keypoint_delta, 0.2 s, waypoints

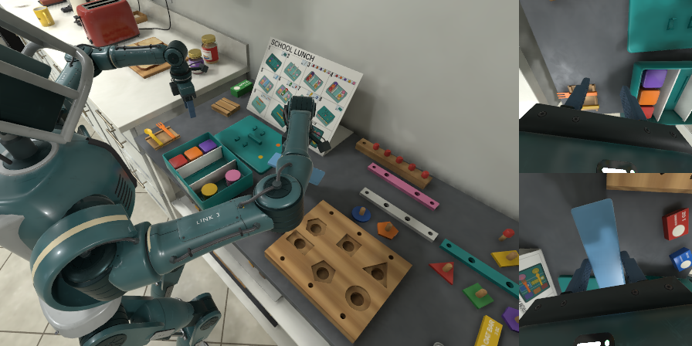R 90 630 596, 0 100 1, -53 1 -85, 54. L -275 604 868, -1 100 0, 43 0 -90, 56. Base. Camera 730, -3 74 67, 100 3 0

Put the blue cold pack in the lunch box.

R382504523462499503534499496 L500500500501500501500501500
